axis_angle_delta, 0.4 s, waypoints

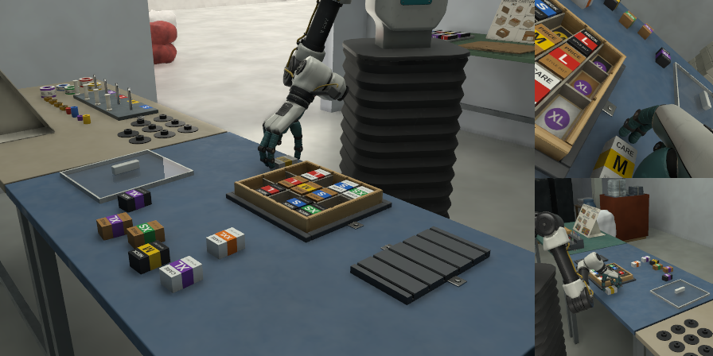R 315 -386 33, 0 0 -100, 55 -84 0, 71, tips 15 4 124, 24 90 126, 6 90 125, -10 40 66, -22 39 59. Base. Camera 1587 -488 499, -93 4 -38, 5 100 -2

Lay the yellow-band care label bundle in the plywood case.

position: 0.0 0.0 0.0; gripper: 6.0; thumb: 0.0 0.6 0.0; index: 0.0 -0.4 0.0; middle: 0.0 -0.5 0.0; ring: 0.0 0.0 -0.1; little: 0.0 0.0 -0.1
base: 0.0 0.0 0.0
